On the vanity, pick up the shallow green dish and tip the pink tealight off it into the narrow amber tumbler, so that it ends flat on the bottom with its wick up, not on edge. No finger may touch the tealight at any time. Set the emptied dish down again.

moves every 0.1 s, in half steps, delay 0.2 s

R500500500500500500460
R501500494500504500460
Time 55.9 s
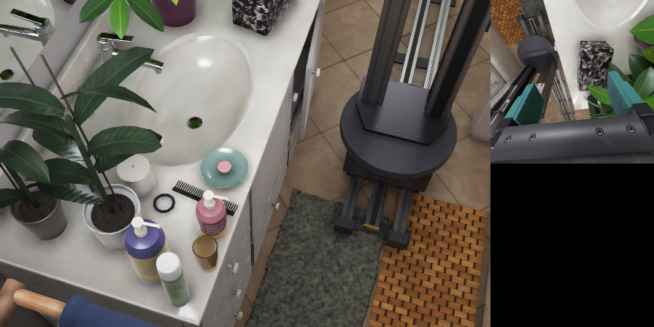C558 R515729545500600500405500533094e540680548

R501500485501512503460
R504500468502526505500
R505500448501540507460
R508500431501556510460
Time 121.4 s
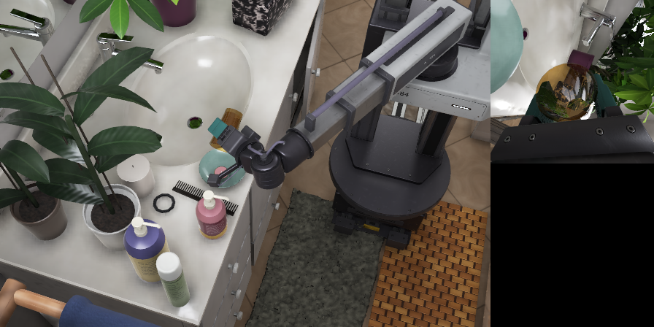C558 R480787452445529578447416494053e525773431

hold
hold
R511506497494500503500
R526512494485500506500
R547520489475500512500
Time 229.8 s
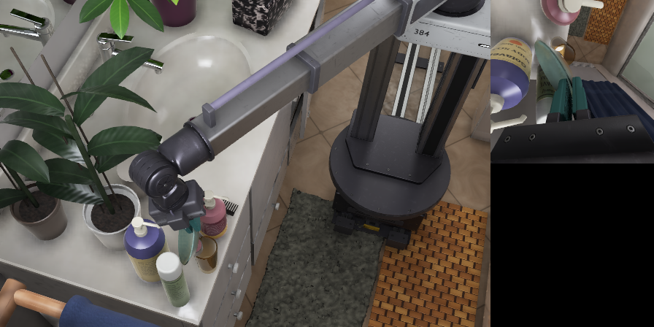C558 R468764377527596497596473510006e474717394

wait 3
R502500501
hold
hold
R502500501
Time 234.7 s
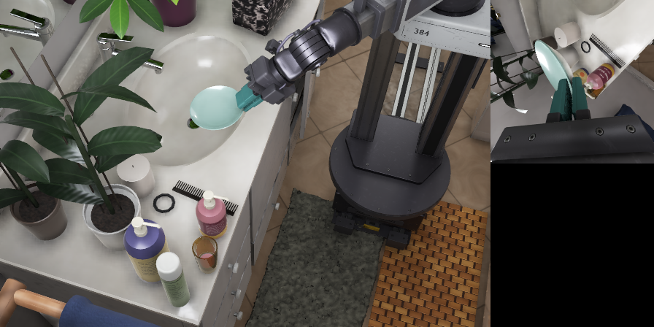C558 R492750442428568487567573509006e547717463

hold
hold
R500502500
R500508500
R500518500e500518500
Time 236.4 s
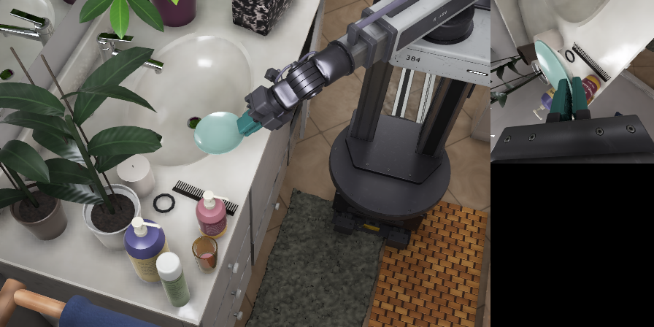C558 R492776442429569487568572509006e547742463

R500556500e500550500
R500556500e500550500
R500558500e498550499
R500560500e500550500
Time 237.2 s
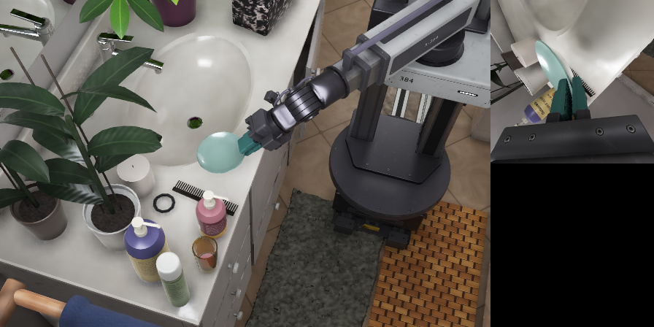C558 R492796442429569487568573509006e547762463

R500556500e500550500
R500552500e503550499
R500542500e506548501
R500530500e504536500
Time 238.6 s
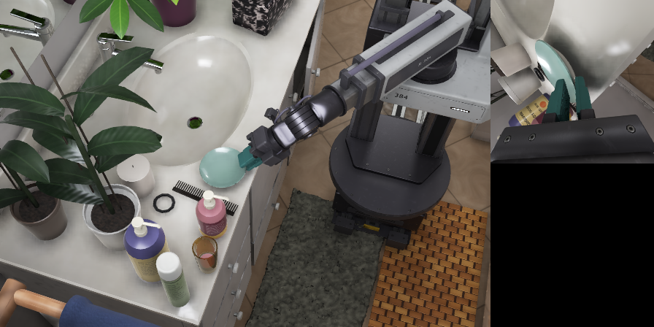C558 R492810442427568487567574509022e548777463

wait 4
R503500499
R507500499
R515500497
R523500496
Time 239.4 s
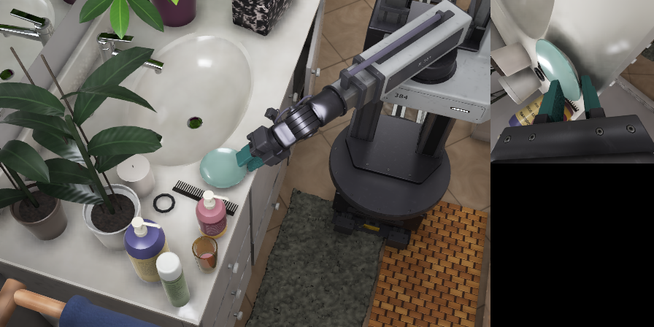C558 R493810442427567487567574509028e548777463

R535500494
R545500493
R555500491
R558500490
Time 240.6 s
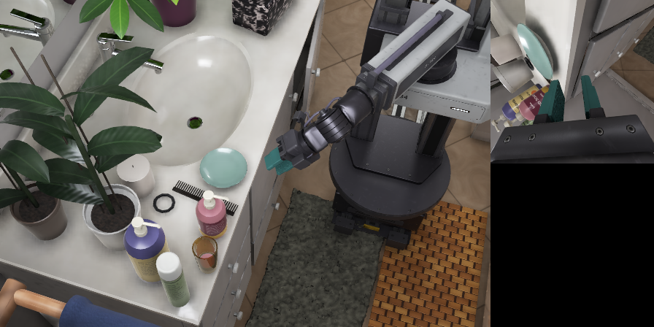C558 R510810439427567487567574509028e563777463

hold
hold
hold
hold
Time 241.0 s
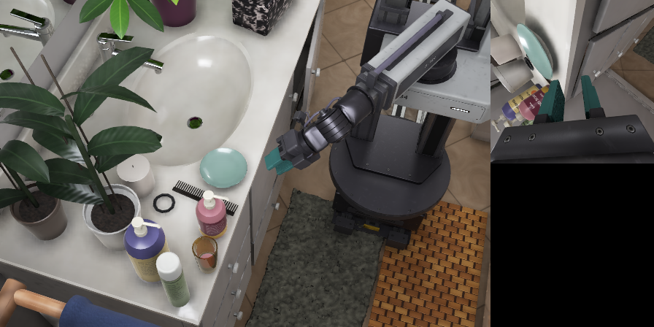C558 R510810439427567487567574509028e563777463

hold
hold
hold
hold
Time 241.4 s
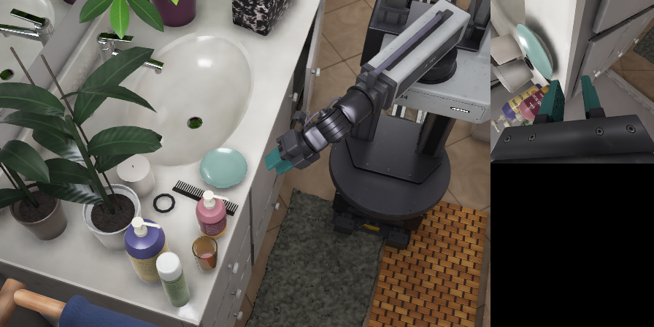C558 R510810439427567487567574509028e563777463

done
